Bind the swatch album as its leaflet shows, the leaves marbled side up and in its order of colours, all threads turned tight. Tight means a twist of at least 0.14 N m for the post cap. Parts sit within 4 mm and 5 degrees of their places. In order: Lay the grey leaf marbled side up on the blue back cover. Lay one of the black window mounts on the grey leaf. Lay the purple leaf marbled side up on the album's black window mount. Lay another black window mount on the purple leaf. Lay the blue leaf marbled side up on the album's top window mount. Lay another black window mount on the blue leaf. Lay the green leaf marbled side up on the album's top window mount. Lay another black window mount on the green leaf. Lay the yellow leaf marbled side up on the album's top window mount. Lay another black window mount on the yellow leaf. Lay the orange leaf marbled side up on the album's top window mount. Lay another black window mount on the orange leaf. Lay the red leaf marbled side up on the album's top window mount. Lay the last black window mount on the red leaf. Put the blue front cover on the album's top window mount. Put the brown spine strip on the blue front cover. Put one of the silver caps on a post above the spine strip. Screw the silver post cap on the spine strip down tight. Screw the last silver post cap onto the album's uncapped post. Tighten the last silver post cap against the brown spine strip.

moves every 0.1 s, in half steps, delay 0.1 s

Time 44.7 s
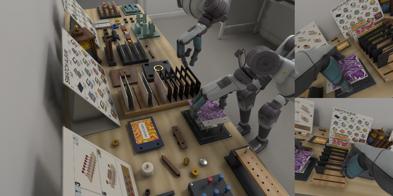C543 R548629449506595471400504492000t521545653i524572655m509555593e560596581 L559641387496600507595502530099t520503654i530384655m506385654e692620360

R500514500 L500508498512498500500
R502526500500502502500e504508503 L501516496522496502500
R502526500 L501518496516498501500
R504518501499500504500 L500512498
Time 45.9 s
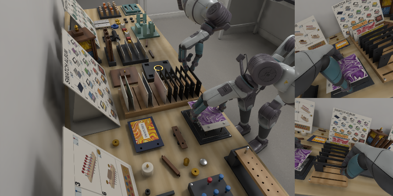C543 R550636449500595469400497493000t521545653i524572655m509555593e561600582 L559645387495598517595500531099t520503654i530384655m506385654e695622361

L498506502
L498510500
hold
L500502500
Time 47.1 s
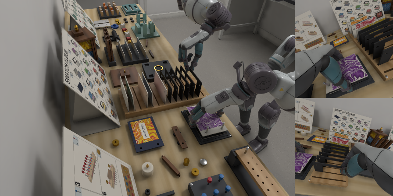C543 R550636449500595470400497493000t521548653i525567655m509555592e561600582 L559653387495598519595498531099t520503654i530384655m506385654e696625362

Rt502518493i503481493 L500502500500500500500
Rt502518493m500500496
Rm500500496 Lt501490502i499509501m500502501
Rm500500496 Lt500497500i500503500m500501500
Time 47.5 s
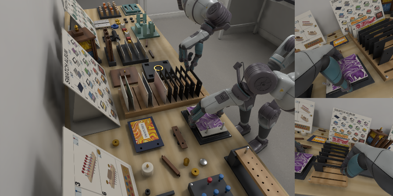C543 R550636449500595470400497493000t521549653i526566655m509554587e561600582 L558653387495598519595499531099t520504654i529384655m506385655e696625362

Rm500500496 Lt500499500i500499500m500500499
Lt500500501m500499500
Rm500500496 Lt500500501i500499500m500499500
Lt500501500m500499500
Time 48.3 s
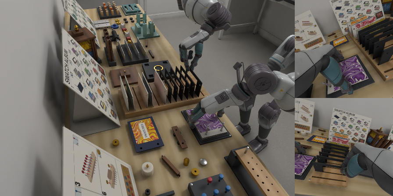C543 R550636449500595470400497493000t522549653i526566655m509555579e561600582 L559653387495598519595498531119t521512652i530372654m506372654e696625362

Lt500514493i500487494m500488496
Lt500510494i500487493m500494496
Lt500503498
Lt500499500m500499499
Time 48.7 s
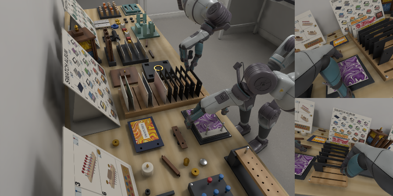C543 R550636449500595470400497493000t522549653i526566655m509555579e561600582 L559653387495598519595498531119t521526645i529363651m506361650e696625362

Lt501497502
Lt500498501
R500496500
R498476500
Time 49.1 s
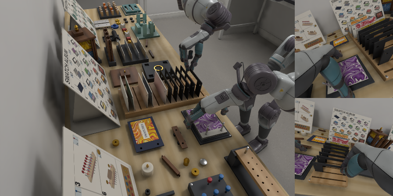C543 R550636449500595470400497493000t522549653i526566655m509555579e561600582 L559653387495598519595498531119t522523647i529362650m506361649e696625362

R496450499500500498500e491472496 L500494500
R496424499501500496500e485458491 L502470500500500502500
R498408500e486456487 L502444500497500506500
R500396498e485450485 L504432501491498515500
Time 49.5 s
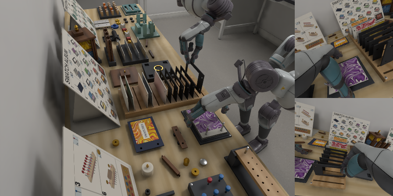C543 R549621449501595470400499493000t522549653i526566655m509555579e558592580 L559647387493598518595501531119t522523647i529362650m506361649e696624361

R495396495500500498500e485448481 L506430503485498526500
R476420477505500487500e485456460 L509440506484498531500
R452446454507500477500e486466438 L507444504483496533500
R435480434508500469500e487480420 L506454503483498533500
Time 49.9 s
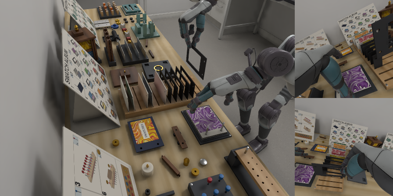C543 R544603444510595472401508493000t522549653i526566655m509555579e555583572 L559633387472596506592525532119t522523647i529362650m506361649e703623359

R425504426509502465500t504518493m500501500e491488409 L504454501483498533500
R423512424509502465500e495490401 L504452503483496533500
R425510426509502465500e500486394 L506450503481496535500
R429512427509502467500e505484389 L507454504481498533500
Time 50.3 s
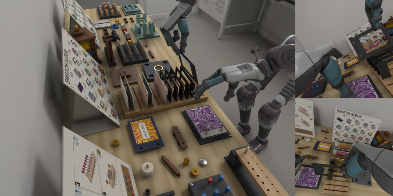C543 R529604428537591479407536495000t522549653i526566655m509556579e554580550 L559621387449586492581551528119t521523647i529362650m506361649e711627360

R433510428508502469500e512478384 L506454503484498531500
R467516418507502477500e518482385 L502460502484498531500
R508512408503502486500e522486396 L497460504483498533500
R542512410501502494500e522494417 L480480508484496531500
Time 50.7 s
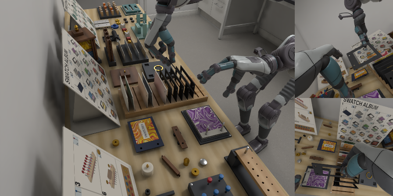C543 R523606411554582483416555498000t522549653i526566655m509556579e558575525 L559611387431570481566572522119t521523647i529362650m506361649e715633364

R554508423 L458502514486496528500
R543506445 L452516515490498520500
R527506469 L463518511494500511500
R513502484 L479514504497500506500
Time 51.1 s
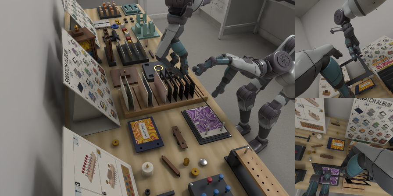C543 R532608398554582483416555499000t522549653i526566655m509556579e561575515 L550612389422557475555582517119t521523647i529362650m506361649e710645375

hold
hold
L500500502
R500500500
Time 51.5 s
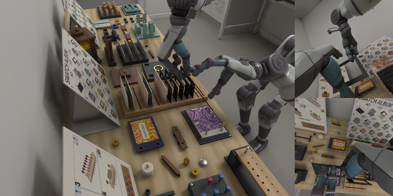C543 R533608397554582483416555499000t522549653i526566655m509556579e562576514 L550612389421556475554583516119t521523647i529362650m506361649e709647376

hold
L498500500t500498501i501503501m500501501
L487508495498498498500t500495503i500512505m500505503
L471516492497498495500t500492505i500514504m500508505
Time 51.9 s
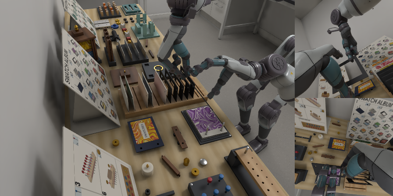C543 R533607397554582483416555499000t522549653i526566655m509556579e562576514 L548613389422557474554582516119t521521648i530370653m506362651e708647376

L471516492499498496500t500490505i500512501m500510504
Rt505518493 L483512495498498498500t500489504i500510500m500511502
L494506499t500489502i500502499m500511500
L500500500t500490501i500502500m500510500
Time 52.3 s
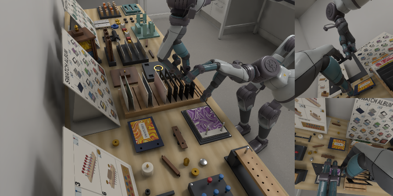C543 R533608397554582483416555499000t522549653i526566655m509556579e562576514 L544616388423558473556581516108t521508653i529383655m506376654e704647377

Lt500496500i500499500m500505500
Lt500502500i500501500m500501500
Lt500495501i500506501m500501500
Lt500486502i500511501m500504500
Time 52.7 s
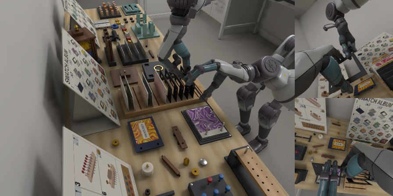C543 R533608397554582483416555499000t522549653i526566655m509556579e562576514 L544616388423558473556582516104t521506653i529383655m506381654e704647377

Lt501479502i500514501m500506500
L500500500
Lt501481502i500515501m500506500
hold
Rt504515495i501485495
Rt502506498i501494498
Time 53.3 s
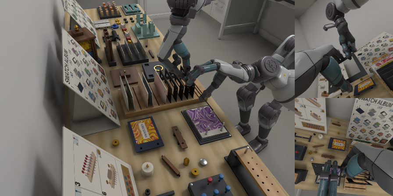C543 R533608397554582483416555499000t522549653i525566655m509556579e562576514 L544616388423558473556582516099t521503654i530384655m506383654e704647377

Rt501500500i501500500
Rt501500500i501501500
Ri499504501
Rt500501499i499506501
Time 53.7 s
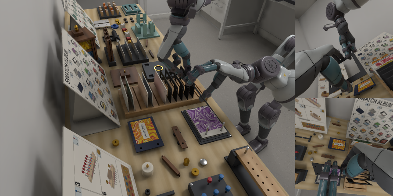C543 R533607397554582483416555499000t522546654i526565655m509556579e562576514 L544616388423558473556582516099t521503654i530384655m506383654e704647377

Rt501500499i500505500
Rt501499499i500506499
Rt501499500i500507499
Rt500499500
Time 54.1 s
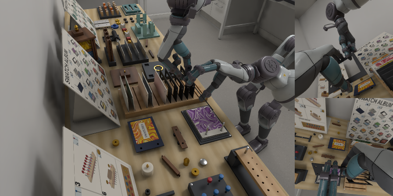C543 R533608397554582483416555499000t523545653i526570655m509556579e562576514 L544616388423558473556582516099t521503654i530384655m506383654e704647377

Rt499500500i499502500m500499505 Lt502481502i499514501m500505500
Rm500498509
Rm500498509
R487486506500500502500i499499500m500500507 L511512498503500496500e513490488
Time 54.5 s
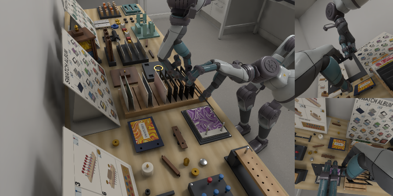C543 R533608397554582483416555499000t522545653i525572655m509554587e562576514 L544616388423558473556582516099t521503654i529384655m506384654e704647377

R468470516499500506500t500500501m500500505 L524528494504500493500
R450484537497500516500 L524528494507502483500
R440516557493498527500 L517524497511502474500
R431536570491498533500e474526601 L513518498514502468500
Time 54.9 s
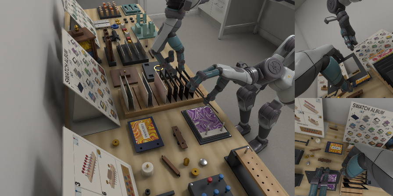C543 R523606404544588481410544497000t522545654i524572655m509554592e559575523 L549622387430568477565574520099t521503654i529384655m506384654e708641371

R429538572490500533500e476522599 L510518500515502466500
R434538569490500533500 L511516498515504466500
R436540567491498533500m500500501 L513518496515504466500
R436538567491498533500 L513516496514502468500
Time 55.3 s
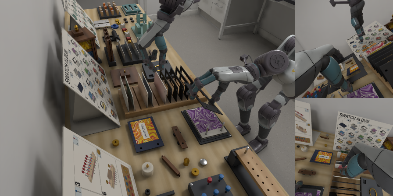C543 R505615421518595475402517493000t522545654i524572655m509554593e555581544 L552627387451586488583550526099t521503654i529384655m506384654e705630364

R436538567491500533500 L513518498514502468500
R444544558490500529500e503530580 L511518498515504466500e475460481
R456552546493500523500e506528562 L509518496515504466500e471462484
R475548526495500513500e505526538 L509518496514502468500e469472490
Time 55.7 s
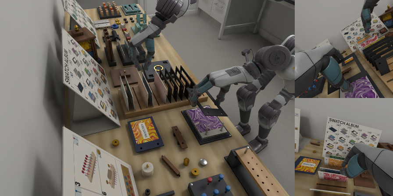C543 R494624432500595470400498492000t522545654i524572655m509554593e555588561 L555631387471596497592529528099t521503654i529384655m506384654e699623360

R491534506 L511520496514502468500
R498520500500500502500 L511524496514502470500
L509528498511502476500
L504528499507502485500
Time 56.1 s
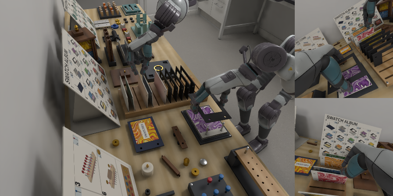C543 R492629433498595469400495492000t522545654i524572655m509554593e556591562 L559638387493599508596505528099t521503654i529384655m506384654e694620359

L500524500
L500518500500500498500
hold
hold
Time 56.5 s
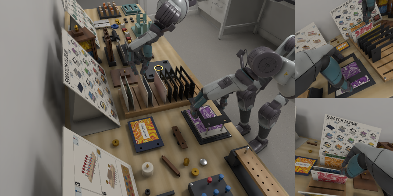C543 R492629433498595469400495492000t522545654i524572655m509554593e556591562 L559641387495599509596503528099t521503654i529384655m506384654e693620360

hold
R502516500 L500510500
R500528500 L500520500502500500500
R498530500500500498500 L500520500
R496520499501500496500 L498510500
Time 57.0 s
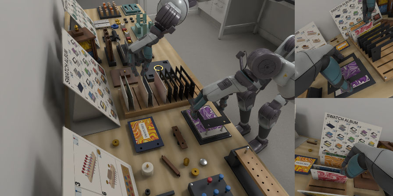C543 R492633433498595469400496492000t522545654i524572655m509554593e556593562 L559644387494599509596503528099t521503654i529384655m506384654e694622360

R496514499501500494500 L498504500
R494508499501500494500 L498502502
R492506498503500494500 L500502500t500481501m500503500
R494504499503500494500 L501502496
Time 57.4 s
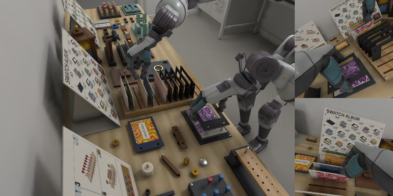C543 R492636432502595470400500492000t522545654i524572655m509554593e556593560 L558645387494599509596503528098t521503654i529384655m506384654e694622361

R498504500 L503502496
L504500501
R500500500 L504500503
L499502504t501483502i500514501
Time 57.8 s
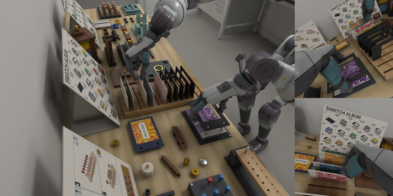C543 R491636432504596471400502492000t522545654i524572655m509554593e556593559 L559645387494599509596503528098t521503653i529384655m506384654e695622360

L498506502
L498510498t501484502i500513501
Lt501483502
Lt501482502i500514501
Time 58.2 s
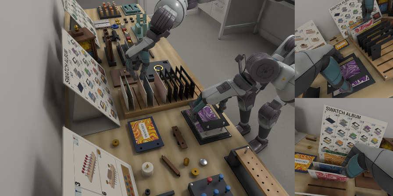C543 R491636432504596471400502492000t522545654i524572655m509554593e556593559 L559646387494599509596503528098t521503653i530384655m506384654e695623361

L500500500t501481502
hold
Rt500503500i500498500 L500504500
Rt500506500i501495500 L500518500
L500532500502498500500
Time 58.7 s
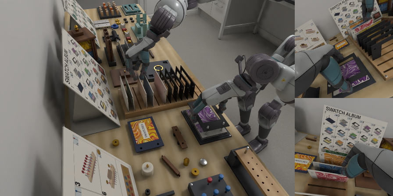C543 R491636432504596471400502492000t522546654i524571655m509554593e556593559 L559647387494599509596503528098t521503653i530384655m506384654e695623361

Rt500502500i501495500 L500534500
Rt501507497i501494497m500500499 L500526500
Rt501514495i502487495m500500496 L500514502502500502500
Rt502519492i503483492
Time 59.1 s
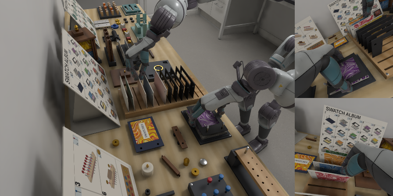C543 R491636432504596471400502492000t522549653i525568655m509554592e556593559 L559653387494599510596503528098t521503653i530384655m506384654e696626362

Rt502518493i503483493m500500496
Rm500500496
Rm500500496 Lt502481502i499514501
Rm500500496
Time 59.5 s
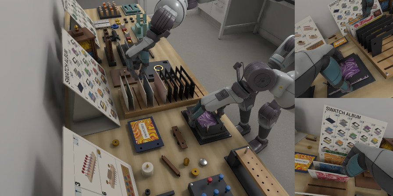C543 R491636432504596471400502492000t522550653i525567655m509554587e556593559 L559653387493599511596503529098t521503653i530384655m506384654e697626362

Lt501491501i499507500m500502500
Rm500500496 Lt499500500i501500500m500501500
Lt500501500i501500500m500499500
Rm500500497 Li500499500
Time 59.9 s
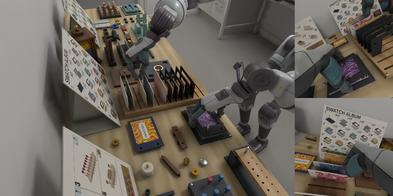C543 R491636432504596471400502492000t522550653i525567655m509554582e556593559 L559653387493599511596503528101t520505653i530383654m506384654e697626362

Rm500501498 Lt500500501m500498500
Li500499500
Lt500504500i500495501m500495500
Lt501508498i500490500m500490500
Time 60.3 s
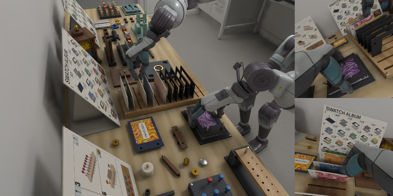C543 R491636432504596471400502492000t522550653i525567655m509555580e556593559 L559654387493599511596503529105t520507654i530381654m506382654e697626362

Lt501510496i500489498m500488499
Lt501512495i500490496m500488497
Lt500511494i500488494m500489496
Li500486493m500492496
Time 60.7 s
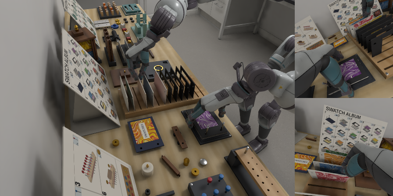C543 R491636432504596471400502492000t522550653i525567655m509555579e556593559 L559654387493599511596503529119t522521648i530369653m506365652e697626362

Lt500503498i500488494
Lt500499500m500498499
Lt500499500i500494496
hold
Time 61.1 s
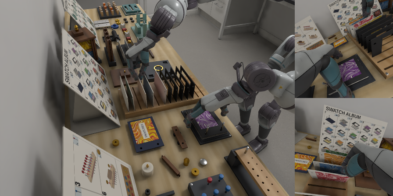C543 R491636432504596471400502492000t522550653i525567655m509555580e556593559 L559654387493599511596503529119t521523647i530362650m506361649e697626362

hold
hold
R500486500
R502462500498500502500e495480505
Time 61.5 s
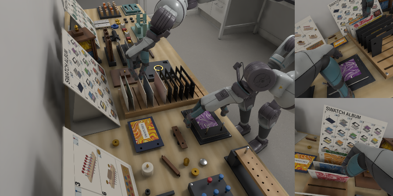C543 R491635432504596471400502492000t522550653i525567655m509555580e556593559 L559654387493599511596503529119t521523646i530362650m506361649e697626362

R504436501497500504500t503517494m500501499e493468507 L500484500e497488493
R504416501e493462503 L502458500
R502400502e493454496 L502436500496498509500
R502392500e491450492 L504430501490498520500
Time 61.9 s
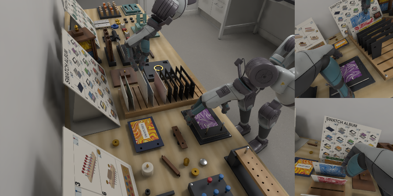C543 R491615432502595470400500492000t522550653i526567655m509556579e555585560 L558644387488599509595509529119t521523646i529362650m506361649e697623361

R511406494503500494500e492452480 L508436502486498528500
R526432481505500483500e495460462 L508440502486498532500
R539462469507502473500e498468447 L506444503485498534500
R546492462510502467500 L506450501485498534500
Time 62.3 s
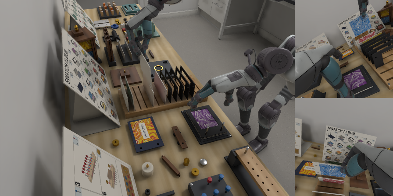C543 R497602429513595472401512493000t522550653i526567655m509556579e554576553 L559632387468595499591531529119t521523646i529362650m506361649e704623359

R550510461511500463500 L506450501485498534500
R552514461512502462500 L506450501485498534500
R553510459511502463500 L506448503485496534500
R557512456509502463500 L506450503485496536500
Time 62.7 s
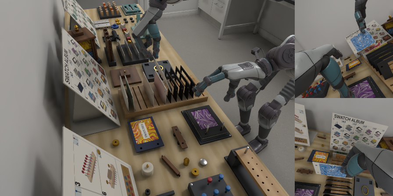C543 R512605419542589480409542497000t522550653i526567655m509556579e555575538 L559618387443581486577558525119t521523646i529362650m506361649e712627361

R561512447508502469500e514494427 L504452503485498536500
R566512431506500481500e516494428 L498456502485498534500
R568508424504500491500e519498432 L483472505486498532500
R566508425e518500438 L461498513486498528500
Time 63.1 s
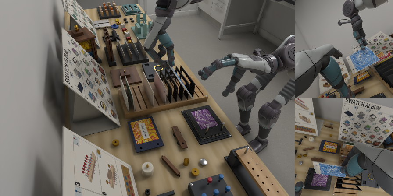C543 R525607407553583483416554499000t522550653i526567655m509556579e559574522 L558610388428566479563576519119t521523646i529362650m506361649e715636366

R550504441 L453514513490498520500
R530504461 L461518511496498511500e474540538
R516500481 L478512506497498506500
R507500493 L491506504
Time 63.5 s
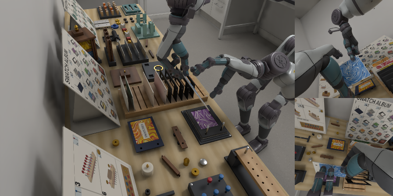C543 R533608397553583483416554500000t522550653i526567655m509556579e561574515 L550612389422557475555582516119t521523646i529362650m506361649e709645374

R505500497 L498504500500500502500
Rt504517494
hold
hold
